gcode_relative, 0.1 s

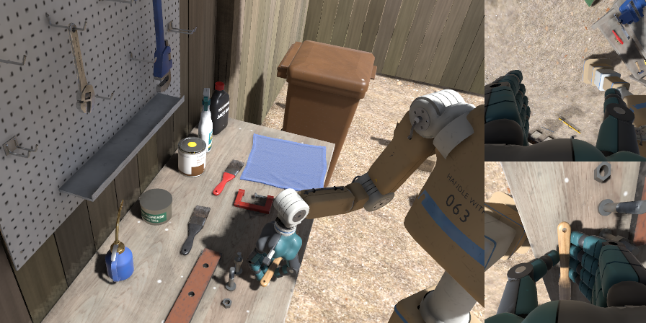R 356 -341 50, 5 -7 -100, 58 -81 8, 15, tips 0 -23 179, 43 17 183, 14 17 183, -14 17 183, -43 17 183. L 376 614 713, 0 0 -100, 0 -100 0, 156, tips 0 97 180, 43 -93 183, 14 -93 183, -14 -93 183, -43 -93 183. Camera 892 346 1110, -40 -68 -61, -89 45 8

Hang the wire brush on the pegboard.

T1 G91 G1 X4.9 Y-3.6 Z17.4 A-0.4 B-1.1 C-1.5 S0.2
